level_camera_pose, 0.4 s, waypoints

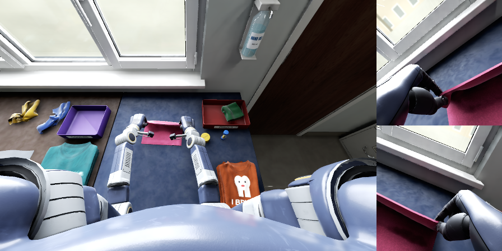R -48 714 414, -34 87 35, 2 -37 93, 0, tips 9 46 122, 17 50 125, 6 45 63, -10 43 56, -22 42 51. L -262 713 425, 2 93 36, 1 36 -93, 0, tips 19 -40 125, 16 -53 126, 6 -45 63, -10 -43 56, -22 -42 51. Base. Head 0 60. Camera 777, 0 87 50, 100 0 0
R488679353466587535502463593000t500500500i500500500m500500500r500500500l500500500 L435678356502593536501536407000t500500500i500500500m500500500r500500500l500500500 B500500500 E500500

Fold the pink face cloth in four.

R488683343466582546502452588000t512537477i509459471m500500501 L434683346502588547502547412001t503455472i510544471r500501500l501501501
